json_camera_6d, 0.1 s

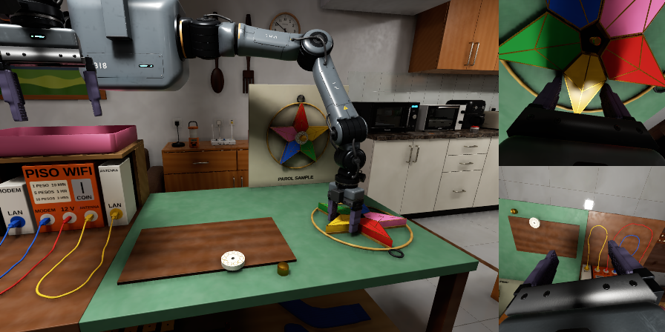R -317 -92 397, 6 97 25, -88 17 -45, 94. L 293 177 747, 0 97 26, 47 23 -86, 73. Base. Camera 396, 0 -96 -27
{"right": {"position": [-0.317, -0.092, 0.397], "rotation": [0.475, 0.192, -0.859, -0.878, 0.170, -0.448], "gripper": 0.094}, "left": {"position": [0.293, 0.177, 0.747], "rotation": [0.885, -0.121, 0.450, 0.466, 0.228, -0.855], "gripper": 0.073}, "base": [0.000, 0.000, 0.000]}

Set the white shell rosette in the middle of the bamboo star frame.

{"right": {"position": [-0.317, -0.091, 0.397], "rotation": [0.475, 0.192, -0.859, -0.878, 0.171, -0.448], "gripper": 0.094}, "left": {"position": [0.288, 0.150, 0.736], "rotation": [0.897, -0.135, 0.422, 0.442, 0.201, -0.874], "gripper": 0.072}, "base": [0.000, 0.000, 0.000]}
